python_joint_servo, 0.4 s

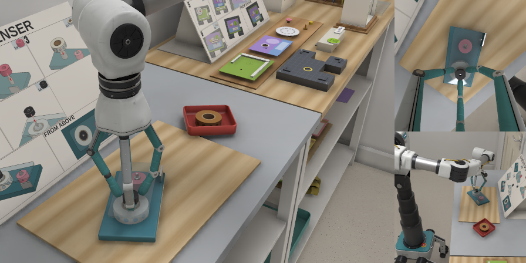R joints 81 7 -98 74 -97 79 55, 502 115 60, 0 0 -100, -97 -24 0, 32, tips 0 -23 199, 20 11 199, -19 11 199. Torso joints 423. Camera 73 537 592, 47 -68 -56, -81 -58 2
arm.servo_j([1.413, 0.127, -1.702, 1.298, -1.694, 1.384, 0.956])
arm.gripper.move(0.032)
arm.move_thumb(0.000, -0.023, 0.199)
arm.move_index(0.020, 0.011, 0.199)
arm.move_middle(-0.019, 0.011, 0.199)
torso.move(0.423)

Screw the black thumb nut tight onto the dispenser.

arm.servo_j([1.431, 0.130, -1.729, 1.306, -1.673, 1.358, -0.137])
arm.move_index(0.019, 0.010, 0.199)
arm.move_middle(-0.020, 0.011, 0.199)
